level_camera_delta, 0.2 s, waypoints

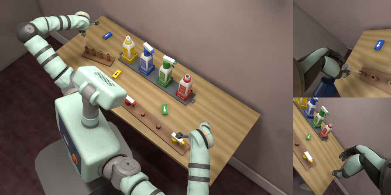R 222 1078 475, 0 100 0, 48 0 87, 40, tips 12 13 105, 20 65 106, 6 66 105. L -354 1196 1155, 0 100 0, 51 0 -86, 24, tips 13 -21 104, 20 -58 105, 5 -57 105. Base. Camera 1385, 0 85 52, 100 0 0

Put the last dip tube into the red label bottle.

R500500500500500500501t500500500i500500500m500500500 L500500500500500500501t500500500i500501500m500500500 B500500500
